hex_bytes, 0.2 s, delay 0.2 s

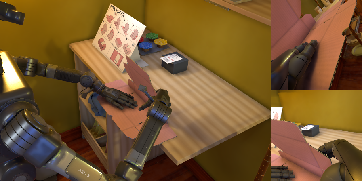R 91 743 968, -40 68 61, 68 -23 70, 96, tips 15 -12 123, 21 100 125, 4 106 125, -12 107 122, -29 104 102. L -55 941 1133, 35 94 -5, -88 34 31, 30, tips 56 -104 75, 27 -144 97, 5 -153 102, -17 -143 100, -40 -123 85. Base. Camera 1797, 2 58 81, 100 -4 0

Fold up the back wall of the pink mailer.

7A17B985187770E67D0008008008007F37ED80D8008008008008008008008008008048007FD800800800D9D8008008008017F57F38008008008047FC7EF800800800800800800
